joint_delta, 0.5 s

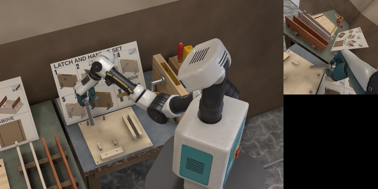R joints 39 10 77 37 -91 -46, 591 -225 170, 0 0 -100, 64 77 0, 5, tips 15 32 124, 15 61 126, 7 44 64, -10 42 57, -22 42 52. Torso joints 401. Base. Camera -185 806 1498, 31 -63 -71, -90 -44 0

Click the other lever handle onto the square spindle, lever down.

R497503506504498502495t502519494i503481493m500501499r499500500l500500499 B489491509
